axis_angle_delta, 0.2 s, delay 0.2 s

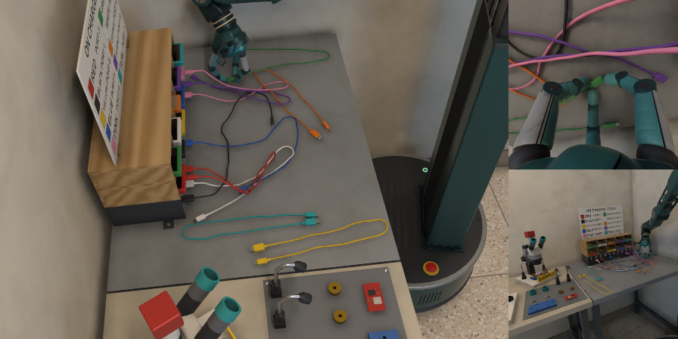R 528 -53 16, 2 3 -100, 83 -56 0, 23, tips 0 -16 153, 25 14 151, -13 8 152. Base. Camera 245 1081 1058, 13 -61 -78, -99 -14 -6

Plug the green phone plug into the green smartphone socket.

position: 0.0 0.0 0.2; gripper: 2.4; thumb: 0.0 0.0 0.0; index: 0.1 0.0 0.1; middle: 0.1 0.0 0.0
